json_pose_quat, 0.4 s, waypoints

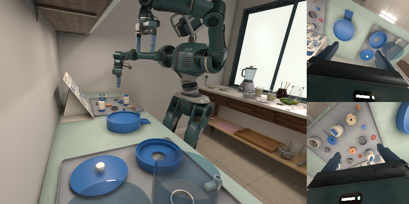R 441 -306 201, 0 0 -100, 46 89 0, 110. L 497 113 442, 0 0 -100, 0 100 0, 110. Base. Camera 921 743 407, -59 -75 -28, -79 60 6
{"right": {"position": [0.441, -0.306, 0.201], "rotation": [0.001, -0.236, -0.972, -0.001], "gripper": 0.110}, "left": {"position": [0.497, 0.113, 0.442], "rotation": [0.001, 0.001, 1.000, 0.000], "gripper": 0.110}, "base": [0.000, 0.000, 0.000]}

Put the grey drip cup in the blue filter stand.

{"right": {"position": [0.448, -0.304, 0.191], "gripper": 0.070}, "left": {"position": [0.498, 0.122, 0.436], "rotation": [0.001, -0.022, 1.000, 0.000], "gripper": 0.070}}
